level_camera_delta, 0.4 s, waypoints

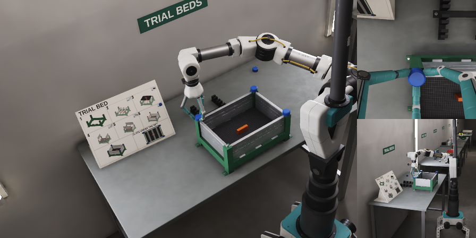R -78 1195 1358, 2 100 1, 100 -2 1, 26, tips 0 -19 197, 17 11 198, -17 9 198. Base. Camera 1368, -9 66 75, 99 14 0

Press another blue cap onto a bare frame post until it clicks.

R500497500500500500489t500499500i501500500m499500500 B500500500
